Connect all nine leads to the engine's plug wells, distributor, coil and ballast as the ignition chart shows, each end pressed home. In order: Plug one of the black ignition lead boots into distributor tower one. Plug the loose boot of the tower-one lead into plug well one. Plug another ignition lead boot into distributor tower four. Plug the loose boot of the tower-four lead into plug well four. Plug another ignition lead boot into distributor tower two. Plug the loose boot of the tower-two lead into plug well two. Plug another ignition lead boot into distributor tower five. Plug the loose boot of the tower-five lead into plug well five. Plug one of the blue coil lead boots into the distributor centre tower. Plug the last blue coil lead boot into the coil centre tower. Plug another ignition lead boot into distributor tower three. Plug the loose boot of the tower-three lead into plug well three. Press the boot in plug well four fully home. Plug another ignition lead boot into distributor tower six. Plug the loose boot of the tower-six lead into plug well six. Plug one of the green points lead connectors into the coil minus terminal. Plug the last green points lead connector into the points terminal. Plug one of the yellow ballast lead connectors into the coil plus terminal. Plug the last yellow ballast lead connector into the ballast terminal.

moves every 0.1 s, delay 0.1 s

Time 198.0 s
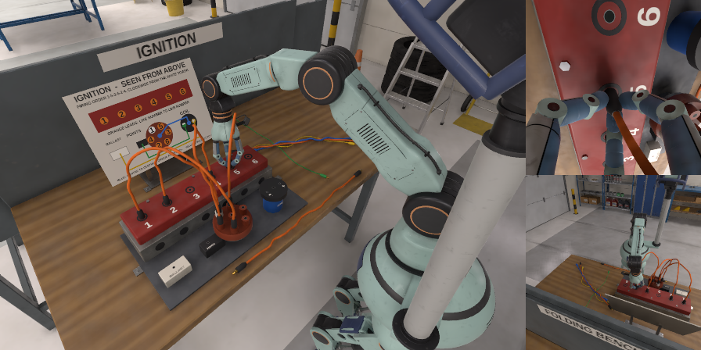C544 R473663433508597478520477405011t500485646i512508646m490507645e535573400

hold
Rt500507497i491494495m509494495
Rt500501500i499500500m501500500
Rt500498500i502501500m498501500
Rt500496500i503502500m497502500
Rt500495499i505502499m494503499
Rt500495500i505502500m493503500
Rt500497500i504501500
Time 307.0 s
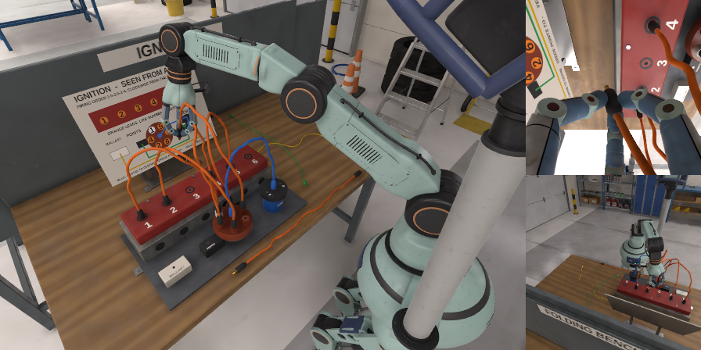C544 R439629424485598484519487403011t500484646i512507646m491508645e526581395

R508534462488508489500
R510535466491507490500
R509540475495505493500
R505537484497503496500
R502529492
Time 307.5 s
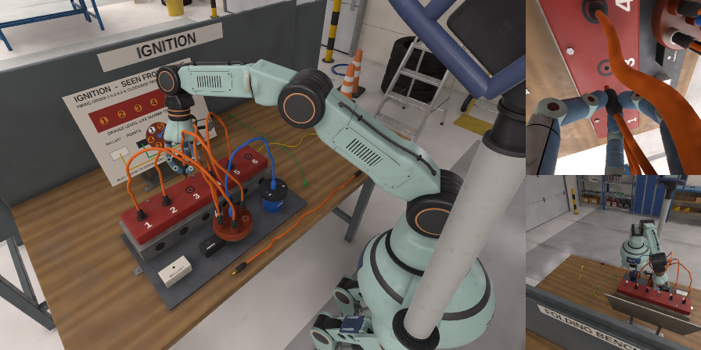C544 R443651407498595469505469405011t500485646i512507646m491508645e523582391

R501517497
R501505499
hold
hold
R500500501500495500500
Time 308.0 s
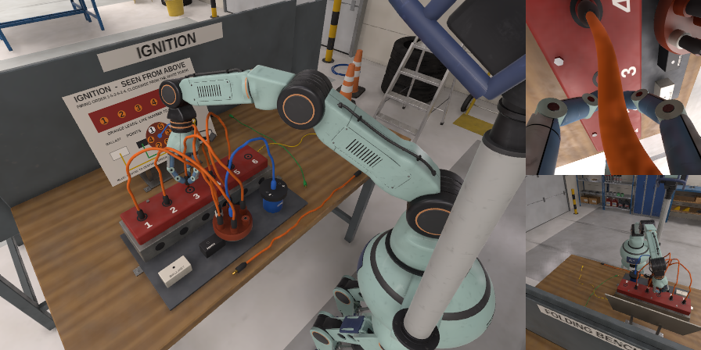C544 R444656406498595469504469405011t500485646i512507646m491508645e523582391

R500500500500490500500
R499500500501488500500
R499500500501488500500
R500500500500493500500
R500500500
